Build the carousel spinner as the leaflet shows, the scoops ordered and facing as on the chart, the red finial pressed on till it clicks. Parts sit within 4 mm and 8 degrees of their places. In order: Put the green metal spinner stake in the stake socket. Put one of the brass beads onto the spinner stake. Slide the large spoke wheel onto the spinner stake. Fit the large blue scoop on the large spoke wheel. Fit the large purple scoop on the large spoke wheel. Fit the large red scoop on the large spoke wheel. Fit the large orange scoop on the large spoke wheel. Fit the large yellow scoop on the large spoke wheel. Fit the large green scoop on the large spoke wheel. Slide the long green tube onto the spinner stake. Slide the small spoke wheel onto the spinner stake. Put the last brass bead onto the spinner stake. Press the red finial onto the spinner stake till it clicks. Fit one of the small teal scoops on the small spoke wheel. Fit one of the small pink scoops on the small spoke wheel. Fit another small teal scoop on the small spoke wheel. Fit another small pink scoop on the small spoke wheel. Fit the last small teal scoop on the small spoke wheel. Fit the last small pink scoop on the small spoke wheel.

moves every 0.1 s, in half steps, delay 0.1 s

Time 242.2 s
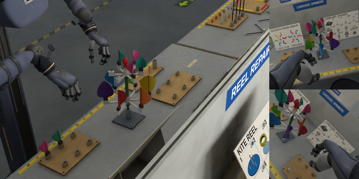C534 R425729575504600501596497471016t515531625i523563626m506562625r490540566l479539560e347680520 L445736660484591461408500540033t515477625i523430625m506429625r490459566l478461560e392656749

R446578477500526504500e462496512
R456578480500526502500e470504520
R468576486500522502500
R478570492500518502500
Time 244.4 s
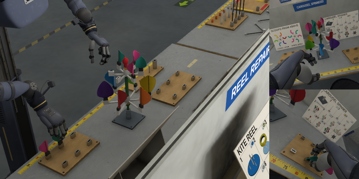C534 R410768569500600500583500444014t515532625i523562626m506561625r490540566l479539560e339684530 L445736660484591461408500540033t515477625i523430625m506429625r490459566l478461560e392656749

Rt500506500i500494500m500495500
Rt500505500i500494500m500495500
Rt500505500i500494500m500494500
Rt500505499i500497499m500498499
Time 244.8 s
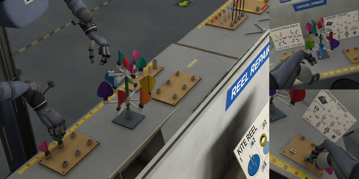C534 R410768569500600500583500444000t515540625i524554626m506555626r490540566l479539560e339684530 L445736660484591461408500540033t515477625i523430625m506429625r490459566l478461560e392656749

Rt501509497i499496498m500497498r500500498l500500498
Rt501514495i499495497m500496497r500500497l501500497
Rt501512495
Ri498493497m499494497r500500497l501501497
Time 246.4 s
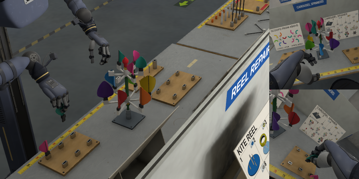C534 R419736573502600499584498446000t515543624i523552626m506553625r490542556l478541551e341684528 L445736660484591461408500540033t515477625i523430625m506429625r490459566l478461560e392656749

R566430539
R570434541498498498500
R574438541
R576444543500498498500
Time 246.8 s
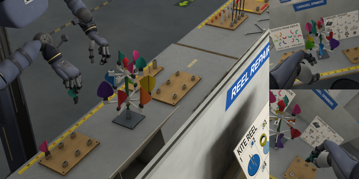C534 R433720581503600498584496447000t515543624i523552626m506553625r489543556l478542551e356693538 L445736660484591461408500540033t515477625i523430625m506429625r490459566l478461560e392656748

R579448545500496498500e599516559
R579452545498496498500e599508555
R579458545498498498500e593500557
R583464547e589492557
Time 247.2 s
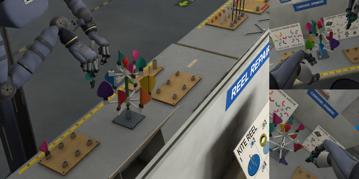C534 R450709591504600497586495449000t515543624i523552626m506553625r489543556l478542551e377697551 L445736660484591461408500540033t515477625i523430625m506429625r490459566l478461560e392656748

R583470549500498498500
R572484543500498496500
R558498533
R536508518
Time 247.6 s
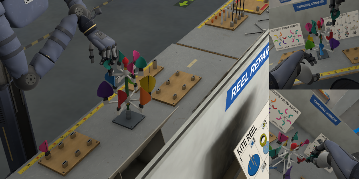C534 R467703600506600497586493449000t515543624i523552626m506553625r489543556l478542551e394694562 L445736660484591461408500540033t515477625i523430625m506429625r490459566l478461560e392656748

R514512508
R504508502500498498500
hold
hold
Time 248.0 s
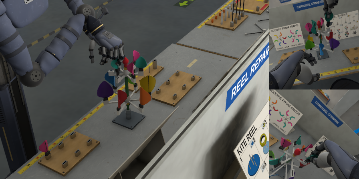C534 R472705603507600496586493450000t515543624i523552626m506553625r489543556l478542551e397693565 L445736660484591461408500540033t515477625i523430625m506429625r490459566l478461560e392656748

hold
R498504498
R496506498502498498500
R496508498504496498500
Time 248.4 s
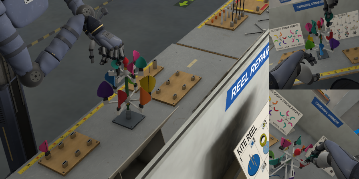C534 R472705603507600496586492450000t515543624i523552626m506553625r489543556l478542551e396694565 L445736660484591461408500540033t515477625i523430625m506429625r490459566l478461560e392656748

R496512498504494498500
R498514498
R500516498
R500520500
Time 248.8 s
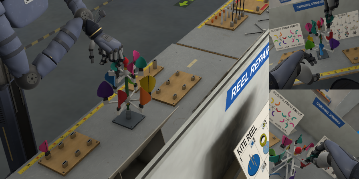C534 R472707603508600499588492453000t515543624i523552626m506553625r489543556l478542551e394694562 L445736660484591461408500540033t515477625i523430625m506429625r490459566l478461560e392656748

R500524500
R500520500
R500514500
hold
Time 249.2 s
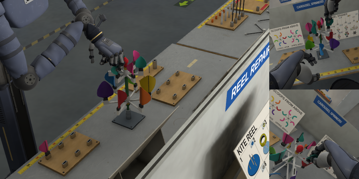C534 R472712603508600499588492453000t515543624i523552626m506553625r489543556l478542551e392695562 L445736660484591461408500540033t515477625i523430625m506429625r490459566l478461560e392656748

Rt503516494i498490496
hold
hold
hold
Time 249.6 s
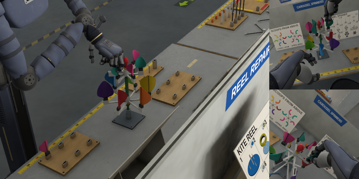C534 R472713603508600499588492453000t515542624i523552626m506553625r489543556l478542551e391695562 L445736660484591461408500540033t515477625i523430625m506429625r490459566l478461560e392656748

R502502498500494500500
R506500496500486500500
R510500492500478500500e506494464
R514500492502472500500
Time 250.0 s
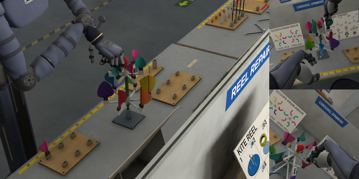C534 R472713602508600499590492457000t515542624i523552626m506553625r489543556l478542551e391695560 L445736660484591461408500540033t515477625i523430625m506429625r490459566l478461560e392656748

R516500492500468500500
R518500494500466500500
R518498496502468498500
R516500496502468500500
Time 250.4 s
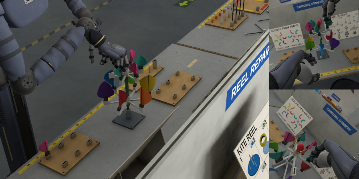C534 R476713601508600501597492479000t515542624i523552626m506553625r489543556l478542551e393693552 L445736660484591461408500540033t515477625i523430625m506429625r490459566l478461560e392656748

R518500498500466500500
R520500498500464500500
R518500498500466500500
R518500500502468500500
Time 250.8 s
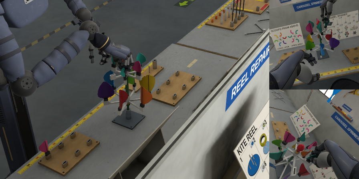C534 R479713601508600503600492504000t515542624i523552626m506553625r489543556l478542551e396690544 L445736660484591461408500540033t515477625i523430625m506429625r490459566l478461560e392656748

R518498502502468498500
R516498502500468498500
R516500504500468500500
R516500504500470500500e526474474
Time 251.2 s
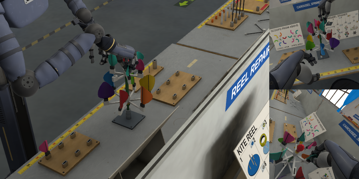C534 R483713601507600505596492528000t515542624i523552626m506553625r489543556l478542551e399686538 L445736660484591461408500540033t515477625i523430625m506429625r490459566l478461560e392656748

R512500504500476500500e522478480
R508500502502482500500
R504500502502490500500
hold
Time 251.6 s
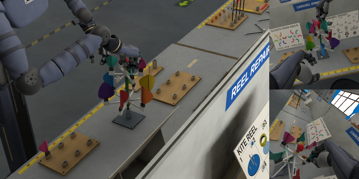C534 R486713602506600506589492545000t515542624i523552626m506553625r489543556l478542551e404681534 L445736660484591461408500540033t515477625i523430625m506429625r490459566l478461560e392656748

hold
hold
hold
hold
Rt501508497i499495498m500497498
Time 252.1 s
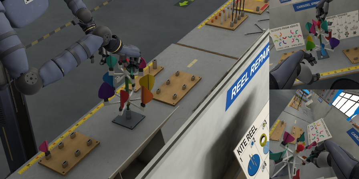C534 R486713602506600507588492546000t515542624i523552626m506553625r489543556l478542551e404681534 L445736660484591461408500540033t515477625i523430625m506429625r490459566l478461560e392656748

R500498500t500499500i500499500m500499500
Rt500498500i500502500m500501500
Rt500498500i500503500m500503500
Rt500497500i500504500m500504500
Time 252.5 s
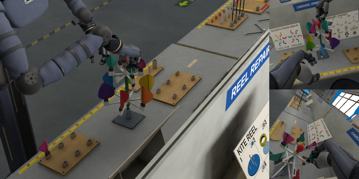C534 R486712602506600507588492546000t515540625i524553626m507554625r489543556l478542551e404681534 L445736660484591461408500540033t515477625i523430625m506429625r490459566l478461560e392656748

Rt500492500i500508500m500508500r500499502l500499501
Rt500491500i500509500m500508500r501496503l501497503
Rr500499505l501498505
Rr500499504
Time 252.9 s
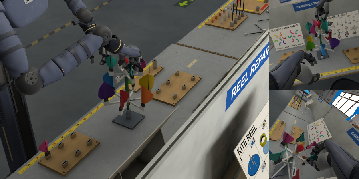C534 R486712602506600507588492546015t515532624i524562626m507562625r490540558l478539553e404681534 L445736660484591461408500540033t515477625i523430625m506429625r490459566l478461560e392656748

Rr500501505
Rl500501503
Rr500500503
R498498500r500500502l500500502
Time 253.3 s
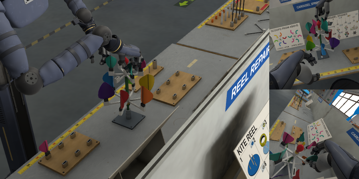C534 R486712602506600507588492546018t515530624i524564626m507563625r490541564l478540557e404681534 L445736660484591461408500540033t515477625i523430625m506429625r490459566l478461560e392656748

R498492500l500500501
R498480498t500501500i500498500m500499501r500499501l500500501
R498464496r500499501l501500501
R492452492500504502500m500499500
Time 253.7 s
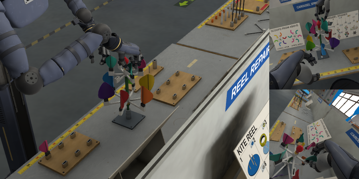C534 R486709602506600507588491546018t515531624i524563626m507563626r490540565l478540559e404681533 L445736660484591461408500540033t515477625i523430625m506429625r490459566l478461560e392656748

R482444488500508502500
R464448478498512500500
R444460467498520502500
R428480459500524502500
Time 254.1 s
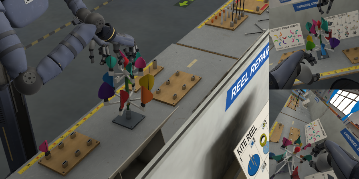C534 R480698598506600506591492540016t515531624i524562626m507562625r490540566l479540559e404679530 L445736660483591461408500540033t515477625i523430625m506429625r490459566l478461560e392656748

R421502455500524502500
R417520453498524504500
R413532451498526504500
R413538451500526504500
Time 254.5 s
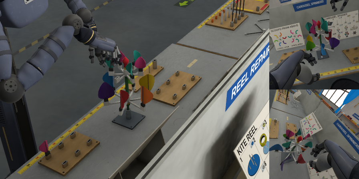C534 R463699588505600505597494522016t515531624i524562626m507562625r490540566l479540559e390682524 L445736660484591461408500540033t515477625i523430625m506429625r490459566l478461560e392656749

R417542453500524502500
R419544455498524502500
R417548455498526504500
R417554453498528504500e400474475
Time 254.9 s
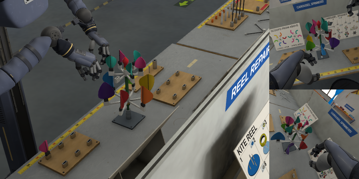C534 R445708578505600503600495503016t515531624i524562626m507562625r490540566l479540559e368681518 L445736660484591461408500540033t515477625i523430625m506429625r490459566l478461560e392656749

R417558453498528502500e404466477
R421558455498526502500
R426556459498524502500
R430560461500524504500
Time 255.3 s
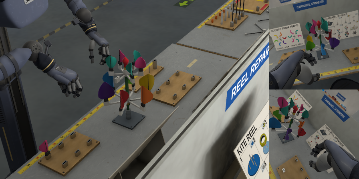C534 R427721569504600502599497483016t515531624i524562626m507562625r490540566l479540559e347675514 L445736660484591461408500540033t515477625i523430625m506429625r490459566l478461560e392656749

R430564461500526504500
R434566461498526502500
R436568463498526502500
R442572467498524502500e466488510
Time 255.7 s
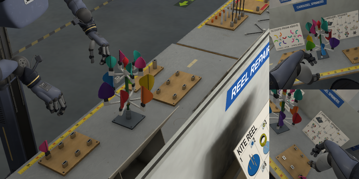C534 R412734561502600501594499465016t515531624i524562626m507562625r490540566l479540559e333667513 L445736660484591461408500540033t515477625i523430625m506429625r490459566l478461560e392656749

R448578471498524502500
R458578476498524502500
R470570482500520502500
R482554490500514502500
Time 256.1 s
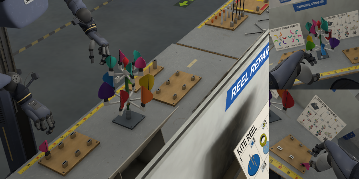C534 R402751555501600500586500449016t515531624i524562626m507562625r490540566l479540559e326667517 L445736660484591461408500540033t515477625i523430625m506429625r490459566l478461560e392656749

R492536496
R496520498
R500508500500502500500
hold
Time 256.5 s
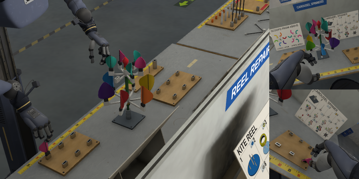C534 R400758554500600500584500445016t515531624i524562626m507562625r490540566l479540559e325670521 L445736660484591461408500540033t515477625i523430625m506429625r490459566l478461560e392656749

hold
hold
R500510498
R498522496
R498536496e508512510
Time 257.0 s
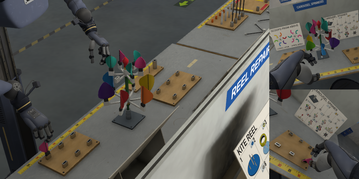C534 R400759554500600500583500444016t515531624i524562626m507562625r490540566l479540559e325670522 L445736660484591461408500540033t515477625i523430625m506429625r490459566l478461560e392656749

R498542496e510516512
R500534498500502500500e506516512
R500520500
R500508500
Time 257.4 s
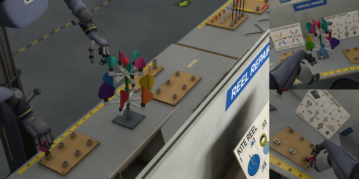C534 R399767553500600500583500444016t515531624i524562626m507562625r490540566l479540559e326673524 L445736660484591461408500540033t515477625i523430625m506429625r490459566l478461560e392656749

R500502500
hold
Rt500504500i500495500m500496500
Rt500505500i500494500m500495500
Rt500505500i500493500m500495500
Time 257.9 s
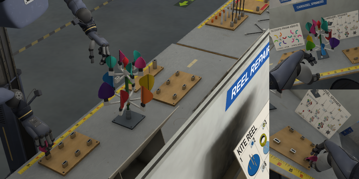C534 R400768553500600500583500444014t515532624i524561626m507562625r490540566l479540559e326674525 L445736660484591461408500540033t515477625i523430625m506429625r490459566l478461560e392656749

Rt500505500i500493500m500495500
Rt500505500i500494499m500495500
Rt500505500m500495500
Rt500505500m500496500
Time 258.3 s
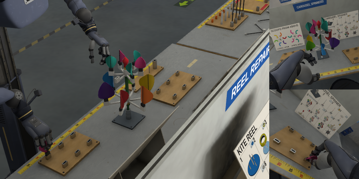C534 R400768553500600500583500444000t515538625i524553626m507555625r490540566l479540559e326674525 L445736660484591461408500540033t515477625i523430625m506429625r490459566l478461560e392656749

Rt500503498i499497499m500499499
Rt501507497i498494499m499498498r500500498l500500498
Rt501509496i498493498m499496497r500500497
Rr500500497l501500497
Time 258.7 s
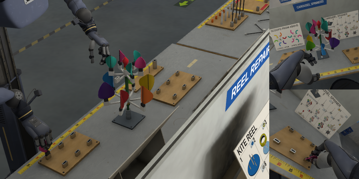C534 R400768553500600500583500444000t515540624i524552626m507553625r490540566l479540559e326674525 L445736660484591461408500540033t515477625i523430625m506429625r490459566l478461560e392656749

Rt501511496i498493497m500495498r500500497
R498492500t502514495i498492497m500494498r500500497l501500498
R500478500t502515494i498491496m500494497r500500497l500500498
R502460502r500500497l500500498
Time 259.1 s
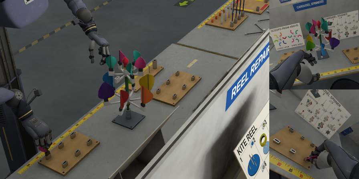C534 R399767553500600500583500444000t515540624i523551626m506552625r490540562l479540556e326674525 L445736660484591461408500540033t515477625i523430625m506429625r490459566l478461560e392656749

R506444506t502516494m499494497l500500498
R518426514r500501497l500501498
R532416522498500498500e508494488
R542418532
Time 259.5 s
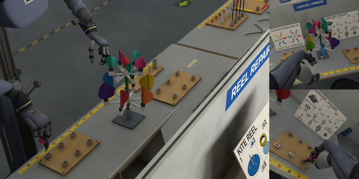C534 R402753555500600500583500444000t515541624i524550625m506552625r490540558l479540553e326670521 L445736660484591461408500540033t515477625i523430625m506429625r490459566l478461560e392656749

R550426537498500498500m499493496r499501499l500501499
R556430543
R563432547500500498500
R569436551r500502499l500500499
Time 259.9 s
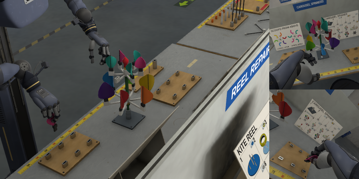C534 R412738562502600499582498443000t515541624i524550625m506552625r490541557l478541552e329676525 L445736660484591461408500540033t515477625i523430625m506429625r490459566l478461560e392656748

R571440551498500498500e565562555
R571444551e575558557
R571446551e579554563
R571448553500500498500e585548569
